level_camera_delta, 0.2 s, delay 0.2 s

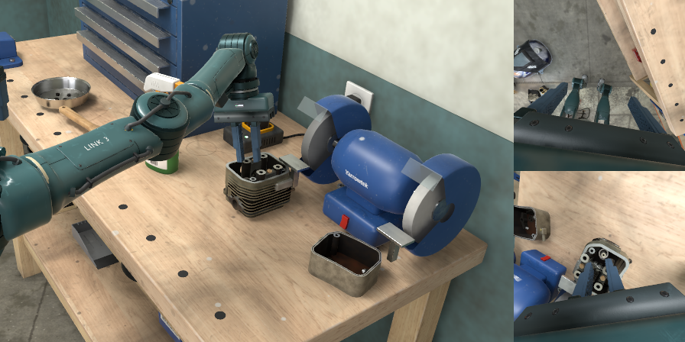R 26 605 1053, 16 96 -24, -94 22 25, 23. L -470 498 974, 0 100 0, 99 0 -15, 110. Camera 725, 4 52 85, 100 -7 0

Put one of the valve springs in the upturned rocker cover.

R497512496500499500500
